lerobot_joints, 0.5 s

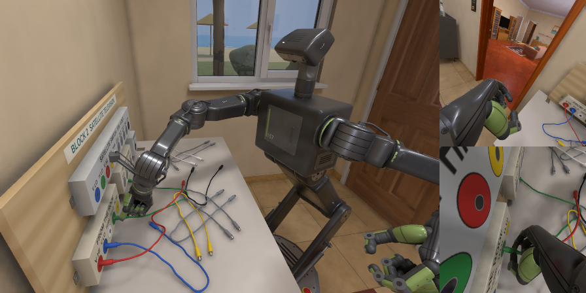R joints 91 -2 -106 47 -103 81 4, 662 -38 67, 64 20 -74, -37 -76 -53, 0, tips 16 40 105, 18 61 108, 6 45 63, -10 43 56, -22 42 51. L joints 107 126 -87 127 100 -47 60, 342 446 260, 53 -63 -57, -76 -65 0, 11, tips 17 -29 106, 17 -65 108, 6 -44 74, -10 -40 66, -22 -39 59. Torso joints 372. Base. Camera 665 528 574, -46 -77 -45, -87 50 3
{"right_j1.pos": 91.1, "right_j2.pos": -1.8, "right_j3.pos": -105.9, "right_j4.pos": 46.5, "right_j5.pos": -102.6, "right_j6.pos": 81.2, "right_j7.pos": 3.9, "right_grip.pos": 0, "right_thumb_x.pos": 15.7, "right_thumb_y.pos": 39.6, "right_thumb_z.pos": 105.0, "right_index_x.pos": 17.9, "right_index_y.pos": 60.8, "right_index_z.pos": 108.1, "right_middle_x.pos": 6.4, "right_middle_y.pos": 45.4, "right_middle_z.pos": 62.7, "right_ring_x.pos": -10.3, "right_ring_y.pos": 43.3, "right_ring_z.pos": 55.8, "right_little_x.pos": -22.2, "right_little_y.pos": 41.9, "right_little_z.pos": 50.9, "left_j1.pos": 107.0, "left_j2.pos": 125.5, "left_j3.pos": -86.8, "left_j4.pos": 126.5, "left_j5.pos": 99.6, "left_j6.pos": -47.0, "left_j7.pos": 59.6, "left_grip.pos": 11, "left_thumb_x.pos": 16.9, "left_thumb_y.pos": -28.8, "left_thumb_z.pos": 105.7, "left_index_x.pos": 17.4, "left_index_y.pos": -65.2, "left_index_z.pos": 108.2, "left_middle_x.pos": 6.2, "left_middle_y.pos": -43.7, "left_middle_z.pos": 74.0, "left_ring_x.pos": -9.6, "left_ring_y.pos": -40.0, "left_ring_z.pos": 65.6, "left_little_x.pos": -21.5, "left_little_y.pos": -39.1, "left_little_z.pos": 59.4, "t1.pos": 371.7, "forward.pos": 0.0, "left.pos": 0.0, "turn_left.pos": 0.0}

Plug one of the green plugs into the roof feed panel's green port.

{"right_j1.pos": 89.8, "right_j2.pos": -1.5, "right_j3.pos": -102.6, "right_j4.pos": 44.8, "right_j5.pos": -106.2, "right_j6.pos": 81.7, "right_j7.pos": 1.2, "right_grip.pos": 0, "right_thumb_x.pos": 22.9, "right_thumb_y.pos": 66.4, "right_thumb_z.pos": 81.4, "right_index_x.pos": 26.4, "right_index_y.pos": 29.1, "right_index_z.pos": 82.4, "right_middle_x.pos": 6.4, "right_middle_y.pos": 44.9, "right_middle_z.pos": 62.1, "right_ring_x.pos": -10.8, "right_ring_y.pos": 42.8, "right_ring_z.pos": 55.3, "right_little_x.pos": -21.6, "right_little_y.pos": 41.7, "right_little_z.pos": 50.6, "left_j1.pos": 107.3, "left_j2.pos": 125.4, "left_j3.pos": -87.1, "left_j4.pos": 126.6, "left_j5.pos": 99.2, "left_j6.pos": -47.1, "left_j7.pos": 59.8, "left_grip.pos": 11, "left_thumb_x.pos": 16.9, "left_thumb_y.pos": -28.6, "left_thumb_z.pos": 105.7, "left_index_x.pos": 17.4, "left_index_y.pos": -65.7, "left_index_z.pos": 107.2, "left_middle_x.pos": 6.1, "left_middle_y.pos": -43.8, "left_middle_z.pos": 74.2, "left_ring_x.pos": -9.8, "left_ring_y.pos": -40.9, "left_ring_z.pos": 65.2, "left_little_x.pos": -21.3, "left_little_y.pos": -39.8, "left_little_z.pos": 59.1, "t1.pos": 372.5, "forward.pos": 0.0, "left.pos": 0.0, "turn_left.pos": 0.0}
